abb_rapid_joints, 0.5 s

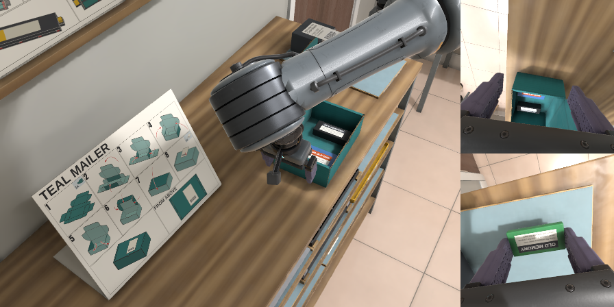R joints 52 66 -105 75 -37 -3 13, 341 -529 920, 1 0 -100, -100 5 -1, 75. L joints 74 64 -126 120 -32 -15 44, 282 230 1032, 1 -34 -94, 100 4 0, 94. Torso joints 699. Base. Camera -25 941 1872, 38 -58 -72, -84 -55 -1
T_ROB_R: MoveAbsJ [51.6,65.8,-104.9,74.9,-37.3,-3.0,12.5], vmax, fine, tool0;
T_ROB_R: g_MoveTo 74.7;
T_ROB_L: MoveAbsJ [74.3,63.6,-125.7,120.5,-31.9,-15.5,44.0], vmax, fine, tool0;
T_ROB_L: g_MoveTo 94.0;
Set_torso [698.9];
Set_base [0.0,0.0,0.0];

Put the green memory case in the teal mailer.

T_ROB_R: MoveAbsJ [53.8,69.8,-103.4,86.4,-41.3,-9.2,16.2], vmax, fine, tool0;
T_ROB_R: g_MoveTo 64.8;
Set_base [-0.1,-0.1,0.0];
